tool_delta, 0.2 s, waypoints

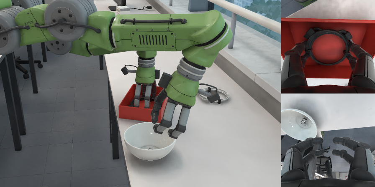R 51 406 678, -37 93 -3, 8 0 -100, 21, tips 18 -19 130, 18 19 130, -18 18 130, -18 -18 130. L 21 545 1099, 0 100 0, 23 0 97, 105, tips 19 61 148, 18 -60 149, -18 -63 148, -18 62 148. Camera 565, 0 42 91, 100 -1 0

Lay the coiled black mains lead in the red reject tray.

R500500500500500500501t500500500i500500500m500500500r500500500 L500500501500500500504t500502500i500498500m500497500r500502500
